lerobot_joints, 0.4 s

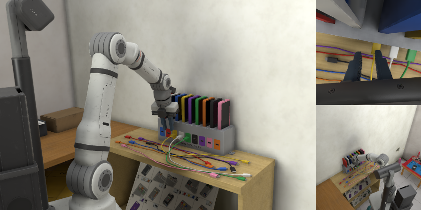R joints -33 14 107 0 42 -3, 506 292 86, 23 15 -96, 59 -81 1, 22. Torso joints 316. Camera -184 -921 532, 45 86 -24, 88 -47 -4
{"j1.pos": -33.2, "j2.pos": 14.5, "j3.pos": 107.4, "j4.pos": 0.3, "j5.pos": 42.0, "j6.pos": -3.4, "grip.pos": 20, "t1.pos": 315.9}

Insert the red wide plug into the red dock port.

{"j1.pos": -35.8, "j2.pos": 15.2, "j3.pos": 106.5, "j4.pos": 6.8, "j5.pos": 43.4, "j6.pos": -23.3, "grip.pos": 20, "t1.pos": 315.9}
